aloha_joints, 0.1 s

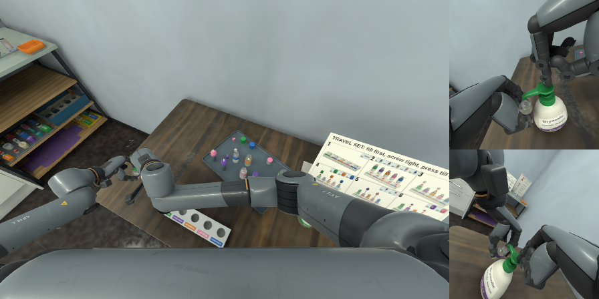R joints 42 0 -85 83 -11 -56 72, 416 289 152, 23 21 -95, 73 61 32, 0, tips 24 44 81, 24 48 124, 6 44 75, -13 40 67. L joints -23 77 -25 114 32 -10 55, 424 353 89, 6 -34 -94, -100 1 -7, 22, tips 16 -27 123, 25 -64 124, 6 -66 124, -14 -43 57. Torso joints 735. Base. Head 0 57. Camera 119 -1 726, 55 0 -84, 0 -100 0
[-0.402, 1.340, -0.441, 1.988, 0.561, -0.182, 0.961, 0.23, 0.016, -0.027, 0.123, 0.025, -0.064, 0.124, 0.006, -0.066, 0.124, -0.014, -0.043, 0.057, 0.737, 0.004, -1.475, 1.455, -0.195, -0.977, 1.264, 0.00, 0.024, 0.044, 0.081, 0.024, 0.048, 0.124, 0.006, 0.044, 0.075, -0.013, 0.040, 0.067, 0.735, 0.000, 0.000, 0.000, -0.002, 0.994]

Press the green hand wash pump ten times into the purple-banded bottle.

[-0.400, 1.341, -0.442, 1.987, 0.563, -0.180, 0.960, 0.07, 0.018, -0.046, 0.117, 0.024, -0.053, 0.121, 0.006, -0.057, 0.121, -0.013, -0.043, 0.057, 0.757, 0.009, -1.473, 1.482, -0.165, -1.008, 1.250, 0.00, 0.024, 0.044, 0.081, 0.023, 0.046, 0.124, 0.006, 0.044, 0.075, -0.013, 0.041, 0.067, 0.735, 0.000, 0.000, 0.001, -0.002, 0.993]
